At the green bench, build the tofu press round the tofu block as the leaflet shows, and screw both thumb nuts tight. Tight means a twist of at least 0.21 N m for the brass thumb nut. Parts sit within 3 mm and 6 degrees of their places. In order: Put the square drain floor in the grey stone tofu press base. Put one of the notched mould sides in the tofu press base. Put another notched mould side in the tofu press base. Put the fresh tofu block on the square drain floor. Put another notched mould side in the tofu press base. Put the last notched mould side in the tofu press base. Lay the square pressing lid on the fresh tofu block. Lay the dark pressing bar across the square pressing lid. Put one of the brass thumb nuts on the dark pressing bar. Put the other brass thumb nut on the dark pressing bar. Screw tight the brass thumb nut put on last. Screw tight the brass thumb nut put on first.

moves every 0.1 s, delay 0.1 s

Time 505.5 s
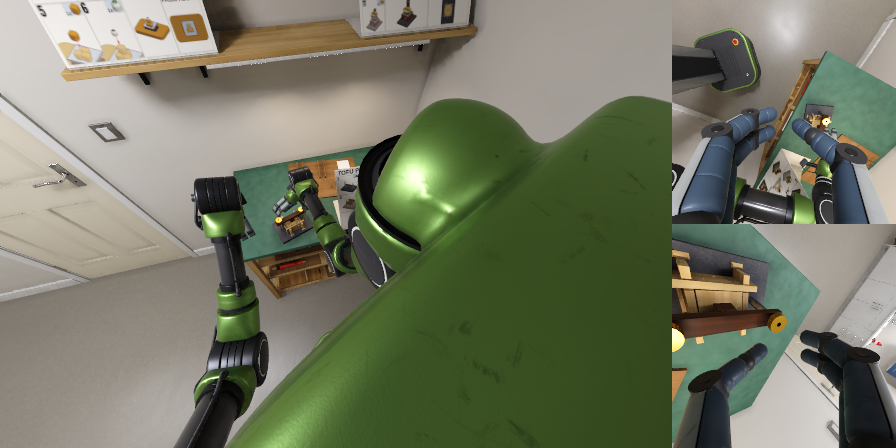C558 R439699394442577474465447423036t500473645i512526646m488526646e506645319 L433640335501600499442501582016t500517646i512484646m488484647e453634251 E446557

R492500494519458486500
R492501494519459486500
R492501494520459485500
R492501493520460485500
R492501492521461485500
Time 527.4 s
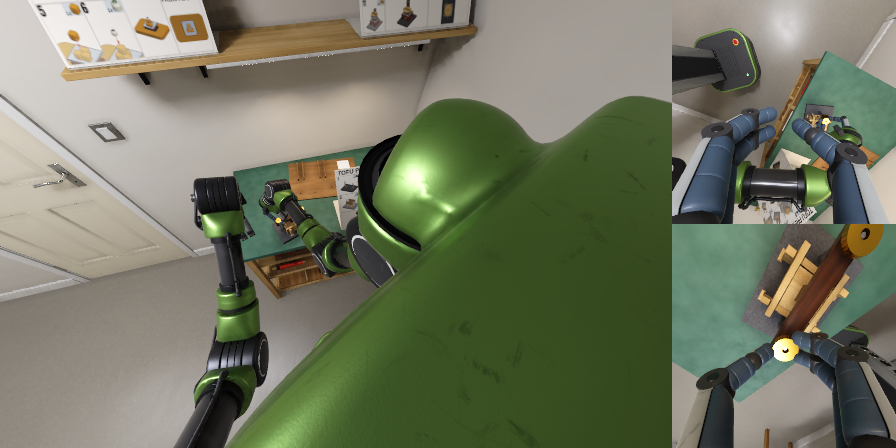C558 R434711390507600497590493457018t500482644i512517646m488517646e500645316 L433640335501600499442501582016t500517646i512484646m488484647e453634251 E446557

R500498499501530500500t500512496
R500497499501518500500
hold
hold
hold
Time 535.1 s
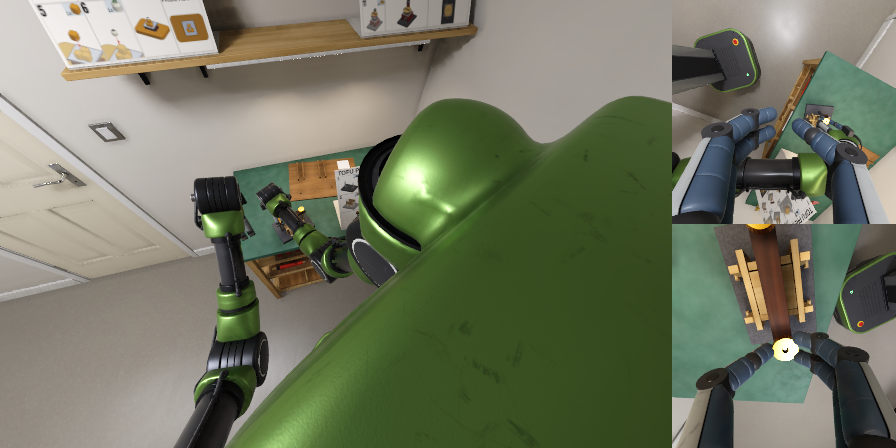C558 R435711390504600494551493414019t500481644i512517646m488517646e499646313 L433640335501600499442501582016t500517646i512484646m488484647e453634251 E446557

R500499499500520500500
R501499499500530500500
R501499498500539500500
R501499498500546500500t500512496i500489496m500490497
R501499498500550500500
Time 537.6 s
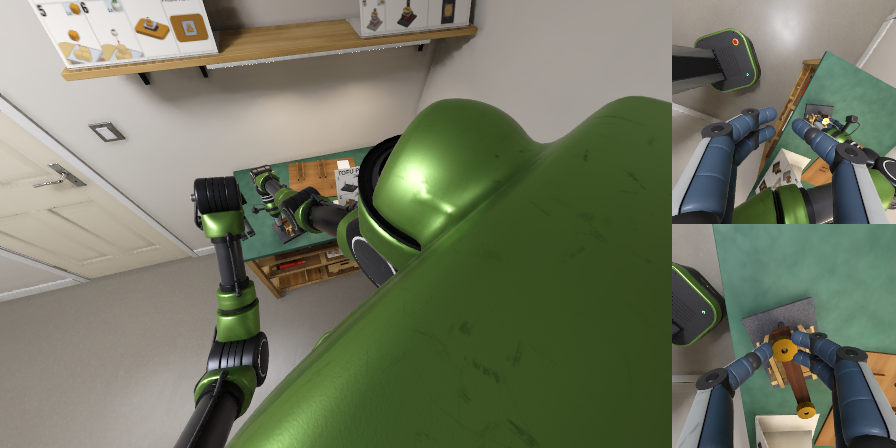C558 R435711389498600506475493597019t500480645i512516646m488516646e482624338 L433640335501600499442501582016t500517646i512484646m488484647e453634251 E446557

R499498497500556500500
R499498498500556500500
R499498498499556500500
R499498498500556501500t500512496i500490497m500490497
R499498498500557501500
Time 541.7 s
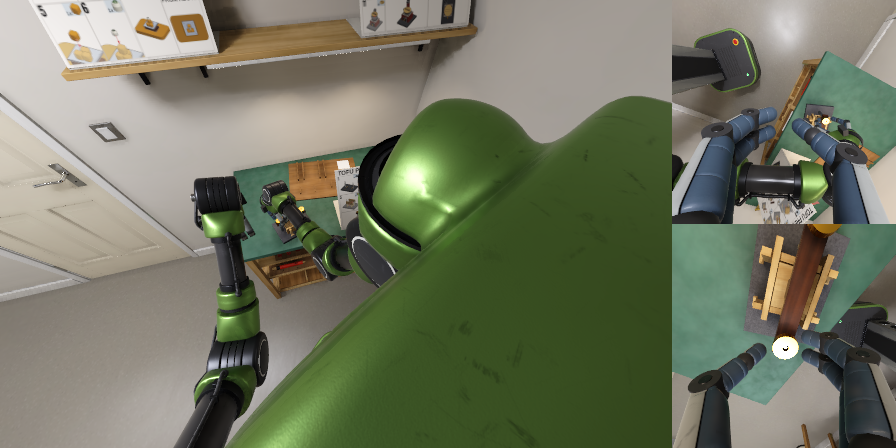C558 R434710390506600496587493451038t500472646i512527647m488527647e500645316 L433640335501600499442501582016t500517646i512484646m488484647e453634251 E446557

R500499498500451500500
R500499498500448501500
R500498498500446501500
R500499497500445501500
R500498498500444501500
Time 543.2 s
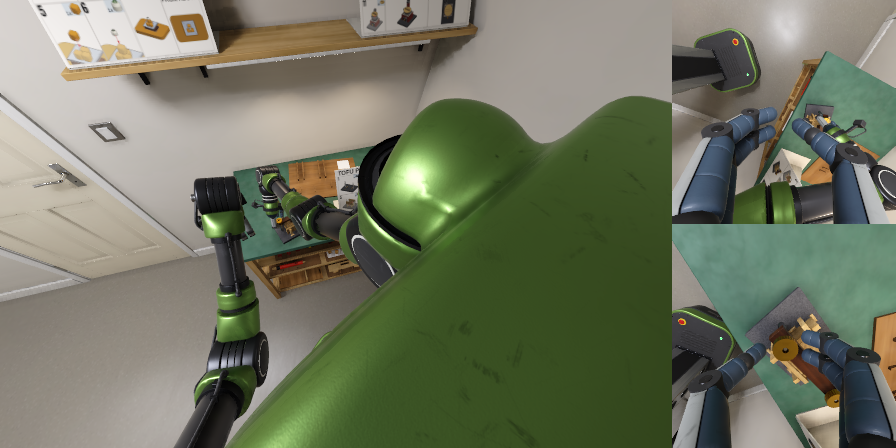C558 R435711389499600507492493599038t500472646i512527647m488527647e484626337 L433640335501600499442501582016t500517646i512484646m488484647e453634251 E446557

R501498498500444500500
R502497498500444500500
R502498498500444499500
R502497498500443499500
R502498498501443499500
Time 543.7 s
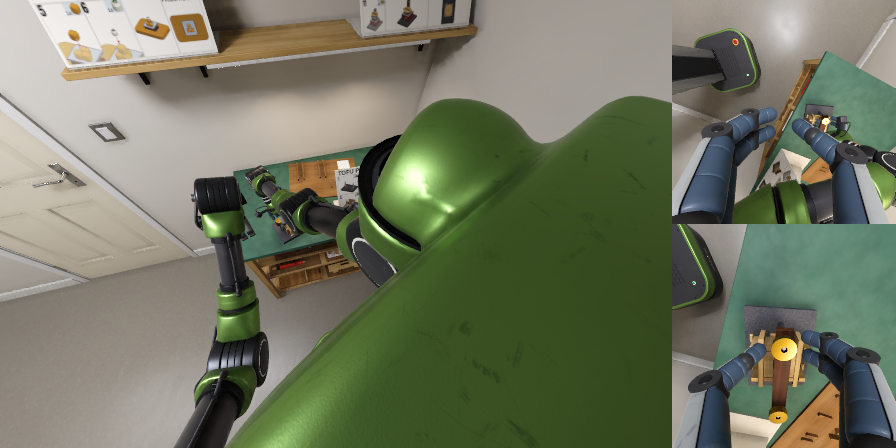C558 R435711390494600503420493559038t500472646i512527647m488527647e478622337 L433640335501600499442501582016t500517646i512484646m488484647e453634251 E446557

R501498498501444500500
R501498499501444500500
R501498499500444500500
R501499499500444500500
R501499499501444500500
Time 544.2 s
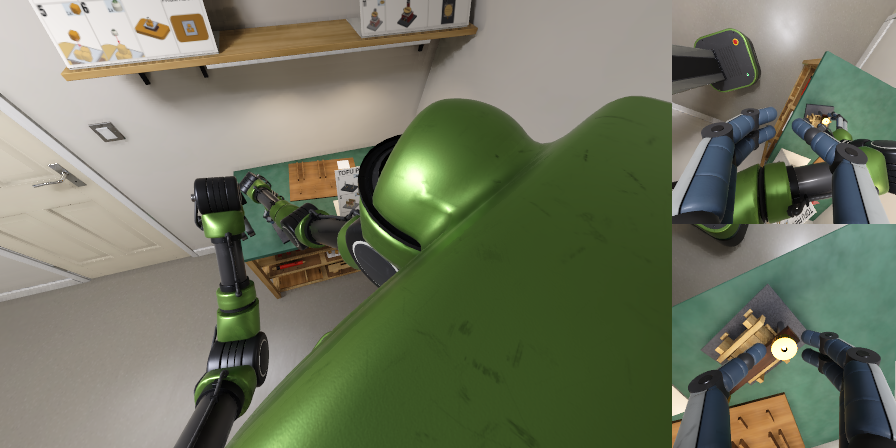C558 R435710390492600498401492485038t500472646i512527647m488527647e481631328 L433640335501600499442501582016t500517646i512484646m488484647e453634251 E446557

R501499499501444500500
R500499499501444500500
R500499499501444500500
R500499499501444500500
R500499499501444500500
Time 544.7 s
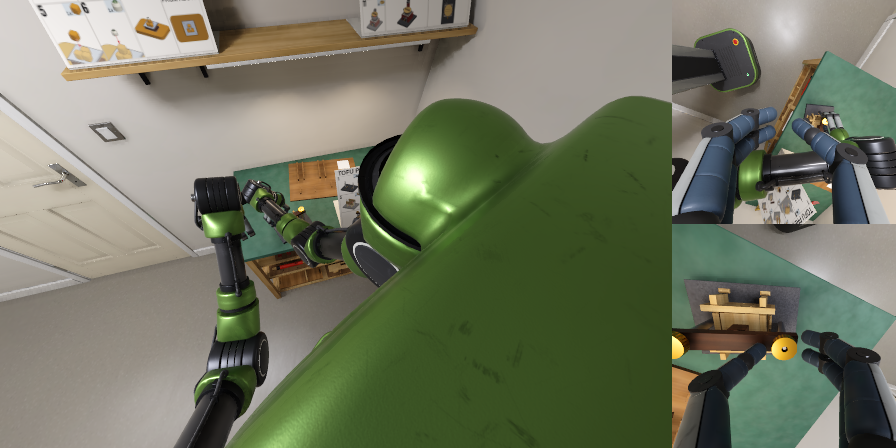C558 R435710390495600493440492420038t500472646i512527647m488527647e489640319 L433640335501600499442501582016t500517646i512484646m488484647e453634251 E446557

R500499499501445500500
R500499499501446501500
R500498499501448501500
R500498499501451501500
R500498499501455501500
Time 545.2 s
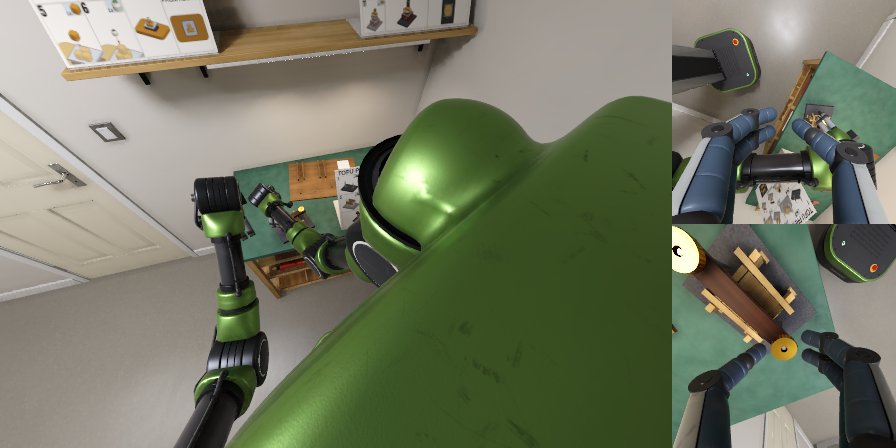C558 R435710390501600492511492401038t500472646i512527647m488527647e496644314 L433640335501600499442501582016t500517646i512484646m488484647e453634251 E446557

R499499499501463501500
R500499499501473501500
R500500499
hold
hold
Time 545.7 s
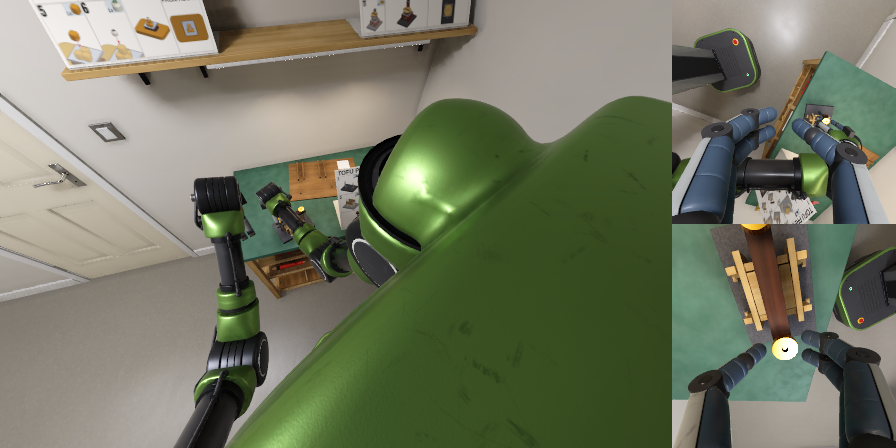C558 R434710390503600493550493414038t500472646i512527647m488527647e499645314 L433640335501600499442501582016t500517646i512484646m488484647e453634251 E446557

R500499499500499500500
hold
hold
Rt500503500i500497500m500497500
R501498498t500506500i500490500m500495500
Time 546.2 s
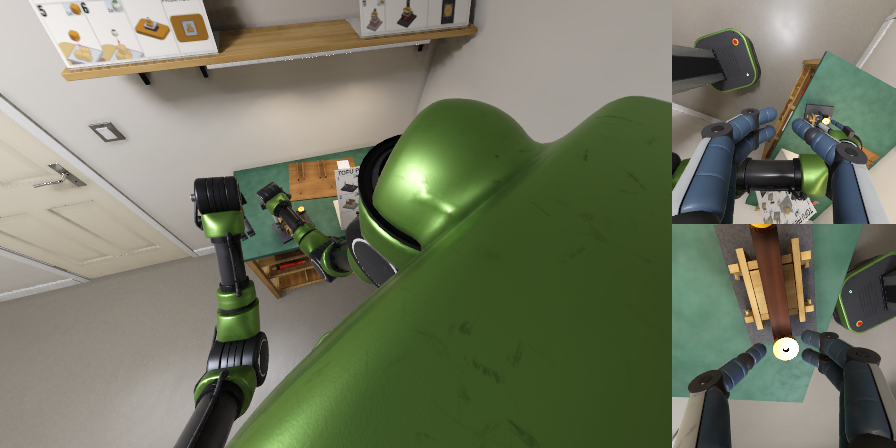C558 R434711390503600493551493415038t500472646i512527647m488527647e499645314 L433640335501600499442501582016t500517646i512484646m488484647e453634251 E446557

Ri500495500m500495500
Rt500506500i500495500m500495500
Rt500506500i500496500m500495500
Rm500495500
Rt500505498i500496499m500497499
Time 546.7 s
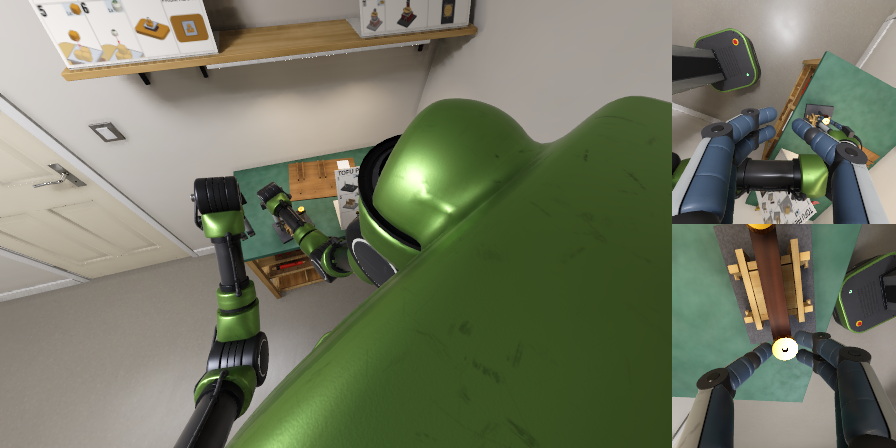C558 R435710390503600493551493415022t500480646i512519647m488519647e499645314 L433640335501600499442501582016t500517646i512484646m488484647e453634251 E446557

R500499498t500509496i500494498m500495498
Rm500495498
Ri500494498m500495498
Rt500510496i500492497m500493498
R500498498500505500500t500511496i500491497
R501498498500512500500t500513495i500490496m500491497
R501498498500524500500
R501498498501534500500
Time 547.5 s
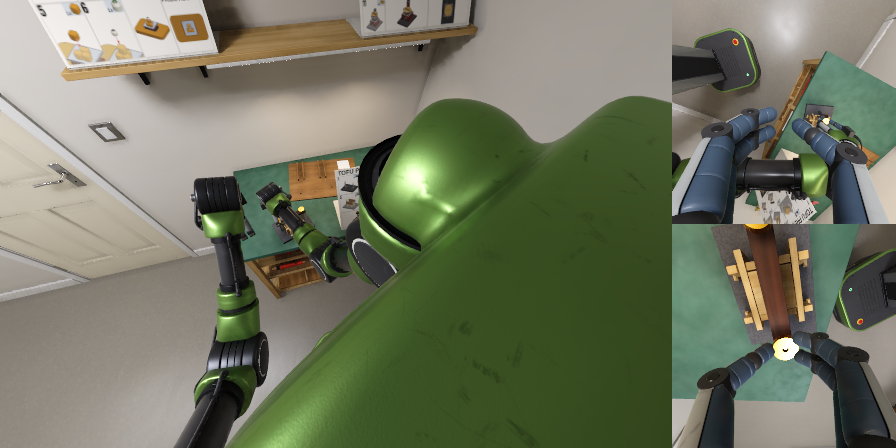C558 R435711390503600493545492411019t500482645i512517646m488518646e498645313 L433640335501600499442501582016t500517646i512484646m488484647e453634251 E446557

R501498498501542500500
R502498498501547500500
R502498498500551500500
R502498498500554499500
R502498498500556499500
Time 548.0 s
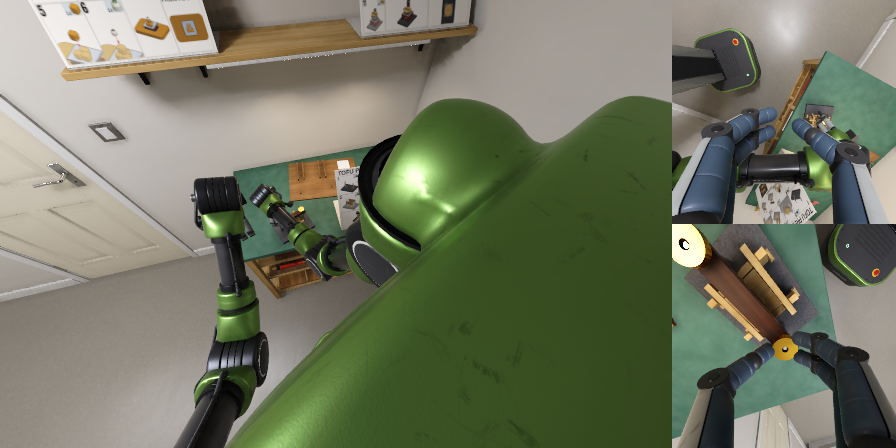C558 R435711390498600492488492401019t500481645i512517646m488517646e494643315 L433640335501600499442501582016t500517646i512484646m488484647e453634251 E446557

R502498497500557499500
R501498497501557499500
R501498497501556499500
R501498497500556499500
R501498497500556499500
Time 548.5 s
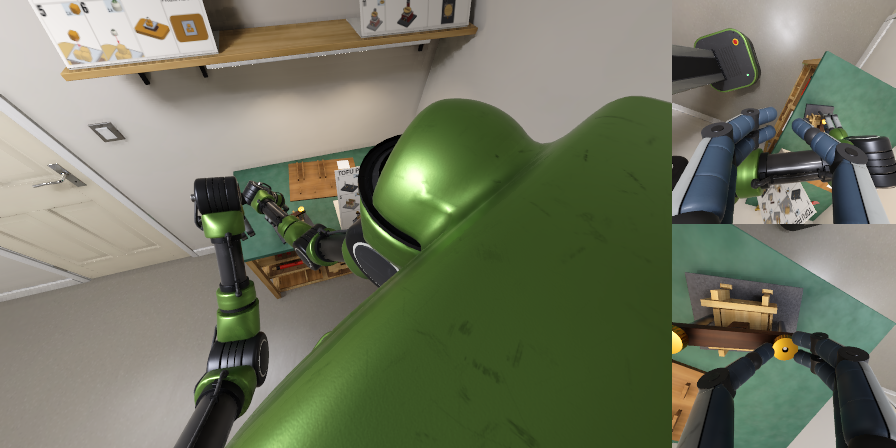C558 R435711390494600496422493438019t500481645i512517646m488517646e485636322 L433640335501600499442501582016t500517646i512484646m488484647e453634251 E446557

R501498496500557500500
R501498496500557500500
R501498496499557500500
R500497496499556500500
R500498496499556500500
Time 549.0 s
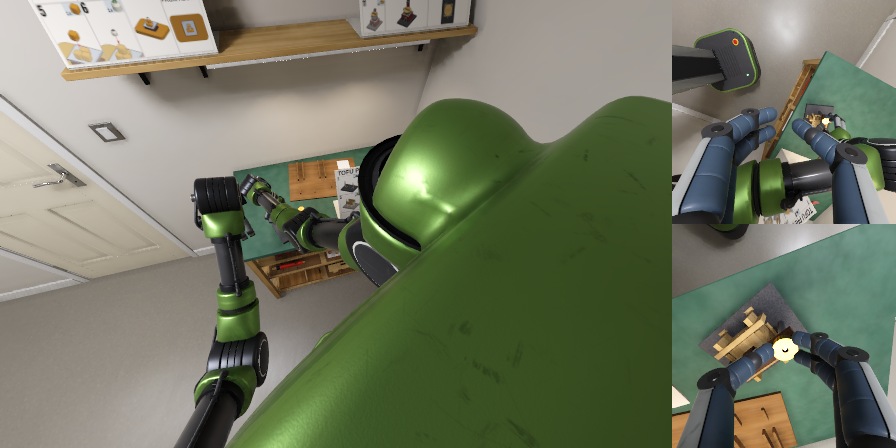C558 R435711390492600502401492511019t500481645i512517646m488517646e479627331 L433640335501600499442501582016t500517646i512484646m488484647e453634251 E446557

R500498496499556500500
R500497496499557500500
R499497497499557500500
R499497497499556500500
R499497497499556500500
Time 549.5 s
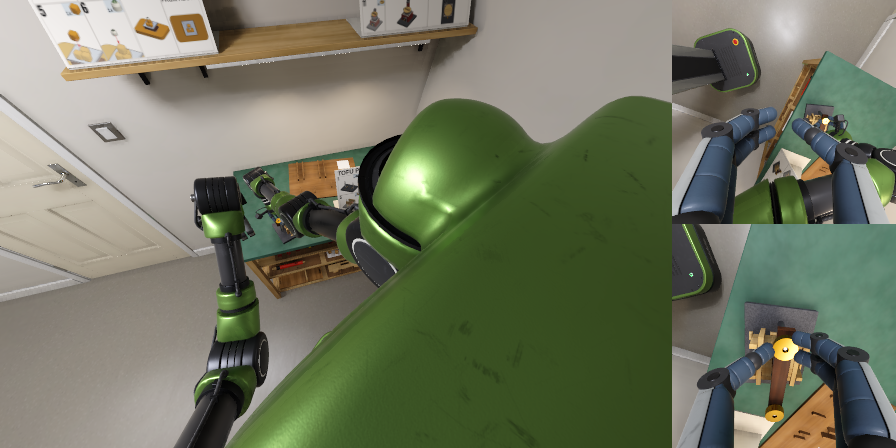C558 R435711389496600507437492577019t500481645i512517646m488517646e479622338 L433640335501600499442501582016t500517646i512484646m488484647e453634251 E446557

R499498497500556501500
R499498497500556501500
R499498497500556501500
R499497498500556501500
R499498498500556501500i500490497m500490497
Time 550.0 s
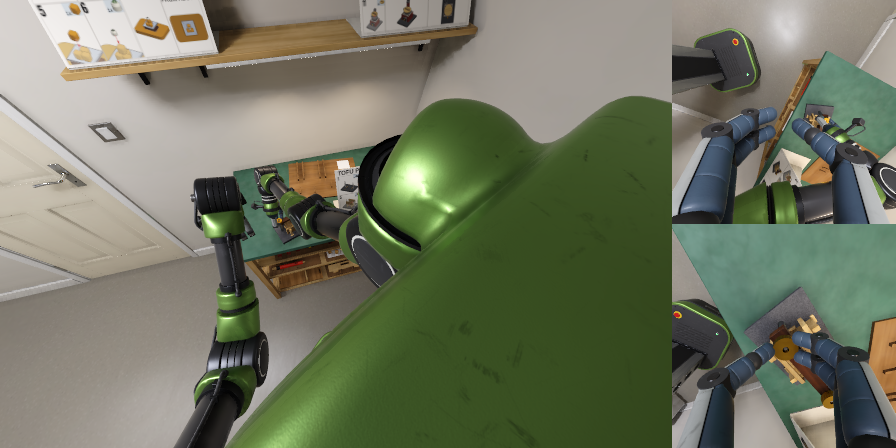C558 R435711389501600508501492600019t500482645i512517646m488518646e484627336 L433640335501600499442501582016t500517646i512484646m488484647e453634251 E446557

R499498498500557501500
R499498499500557500500
R499498499500556501500
R499498499500556501500
R499498499501556501500
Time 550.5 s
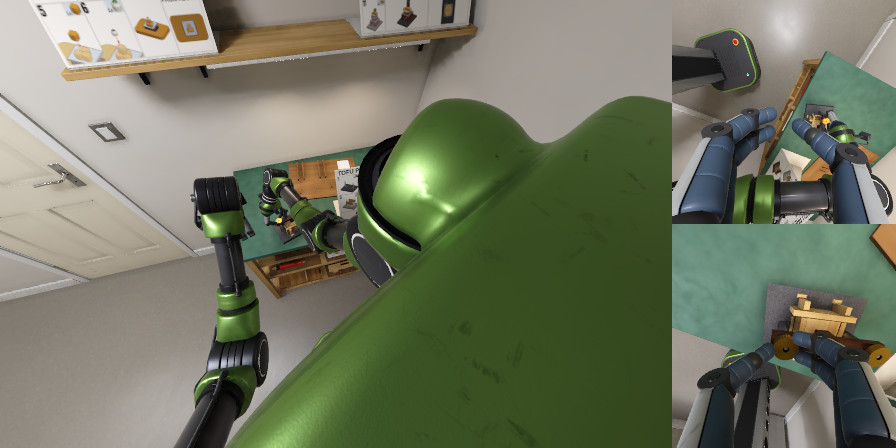C558 R434711389507600504576492564019t500482645i512518646m488518646e494637327 L433640335501600499442501582016t500517646i512484646m488484647e453634251 E446557

R500498499500556500500
R500498499501556500500
R500498499501555501500
R500498499501553501500t500511496m500491496
R500498499501550501500
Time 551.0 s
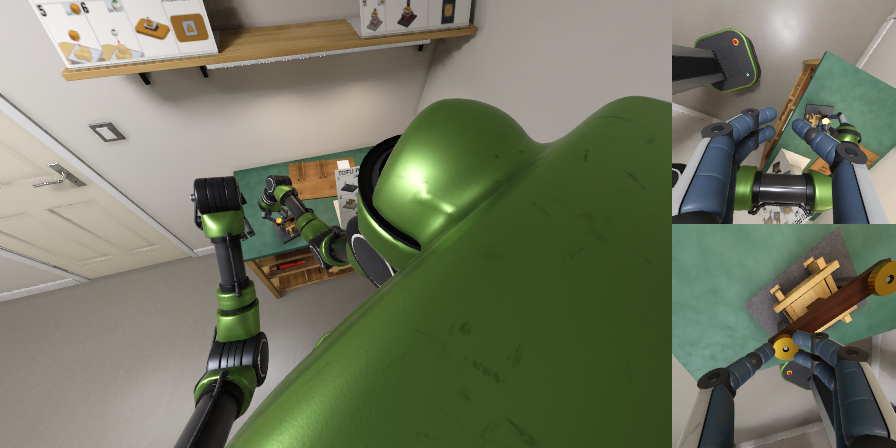C558 R434711390508600499599492492019t500482645i512518646m488517646e499643319 L433640335501600499442501582016t500517646i512484646m488484647e453634251 E446557

R500498499501547501500
R500497499501540501500
R500497499501532500500
R500497499500521500500t500513496i500489496
hold
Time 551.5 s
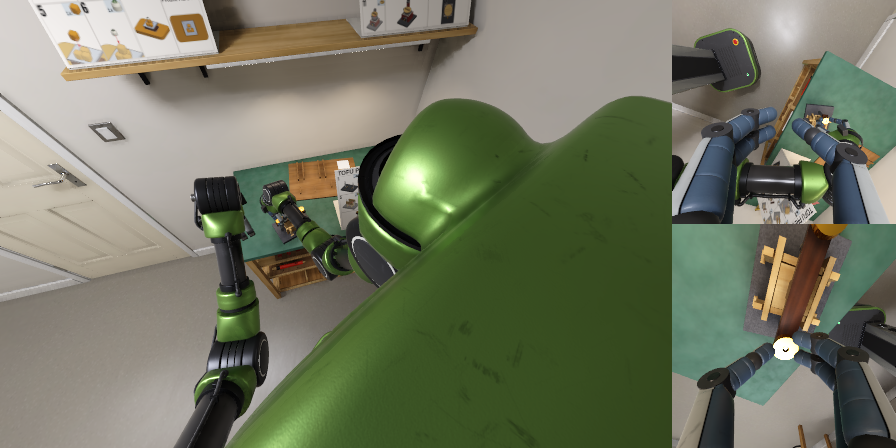C558 R434711390506600495579493440019t500482645i512518646m488517646e500645314 L433640335501600499442501582016t500517646i512484646m488484647e453634251 E446557

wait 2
Rt500511496i500490496m500491497
Rt500510496m500492497
Ri500491497
Rt500510497m500492498
R500497498
R500496498
hold
Rt500509497i500492497m500493497
Rt500508497m500494497
Rt500507498i500493498m500494498
